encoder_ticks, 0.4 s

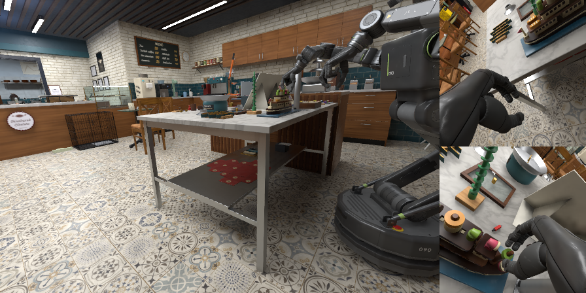R joints 120 35 -111 99 70 -81 97, 575 -181 940, 1 2 -100, 87 -50 0, 21, tips 15 27 125, 24 62 125, 7 63 125, -10 43 56, -22 42 51. L joints 107 68 -89 124 76 -67 41, 461 230 950, 0 0 -100, -94 34 0, 25, tips 15 -27 125, 24 -67 125, 6 -67 125, -10 -41 66, -22 -39 59. Torso joints 210. Base. Camera 782 1122 934, 18 -95 -27, -98 -18 -4
3411,2441,780,3179,2841,1132,3149,21,15,27,125,24,62,125,7,63,125,-10,43,56,-22,42,51,3270,2823,1032,3462,2911,1289,2509,25,15,-27,125,24,-67,125,6,-67,125,-10,-41,66,-22,-39,59,210,0,0,2048

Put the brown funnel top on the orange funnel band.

3494,2504,813,3203,2909,1129,3003,54,15,12,124,24,81,125,7,80,125,-10,40,64,-21,39,58,3272,2823,1033,3463,2911,1287,2510,25,15,-27,125,24,-67,125,6,-66,125,-10,-41,65,-22,-39,59,210,0,0,2048
